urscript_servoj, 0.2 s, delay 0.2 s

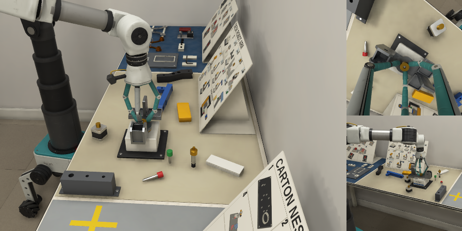R joints 86 61 -108 99 83 -68 -60, 555 -394 93, 0 0 -100, -18 98 0, 28, tips 0 -20 199, 15 13 199, -16 13 198. Torso joints 430. Base. Camera 848 -1228 686, -19 82 -55, 98 21 -1
servoj([1.5020, 1.0648, -1.8912, 1.7303, 1.4571, -1.1919, -1.0538])
rq_move(215)
set_thumb([0.000, -0.020, 0.199])
set_index([0.015, 0.013, 0.199])
set_middle([-0.016, 0.013, 0.198])
set_torso([0.430])
set_base([0.000, 0.000, 0.0000])

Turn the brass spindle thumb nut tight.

servoj([1.5481, 1.0708, -1.8648, 1.7728, 1.4767, -1.2669, -0.9628])
rq_move(216)
set_index([0.014, 0.012, 0.199])
set_middle([-0.016, 0.011, 0.198])
set_base([0.000, 0.000, 0.0002])
